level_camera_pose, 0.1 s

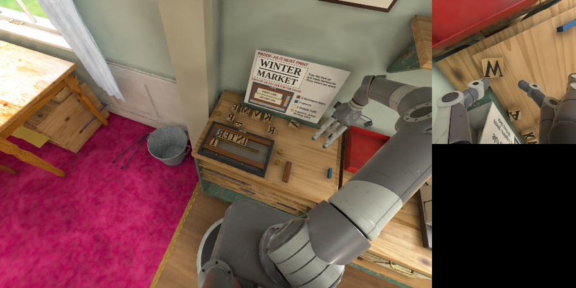R 588 788 529, -7 100 -6, -74 -9 -66, 60, tips 0 -43 176, 30 125 157, 0 41 179, -30 124 157. Base. Camera 878, 0 87 50, 100 0 0
R647697382493600494426491434060t500500500i500500500m500500500r500500500 B500500500

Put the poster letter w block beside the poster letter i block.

R651698383495600496428494430060i500500501
